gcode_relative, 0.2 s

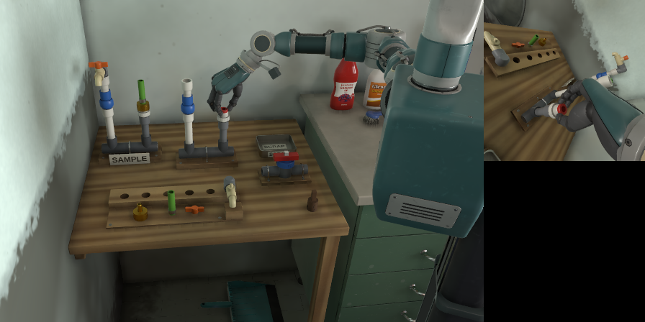R 552 -419 184, 18 -17 -97, 67 74 0, 17, tips 15 30 124, 24 62 125, 6 63 125, -10 43 56, -22 42 51. Base. Camera 131 734 793, 25 -80 -54, -95 -32 3

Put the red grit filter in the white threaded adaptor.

G91 G1 X-0.4 Y-0.3 Z0.8 A0.0 B0.0 C0.0 S2.7
M100 (thumb) -0.5 -7.2 2.5
M100 (index) 0.4 4.0 2.0
M100 (middle) 0.2 4.6 2.1
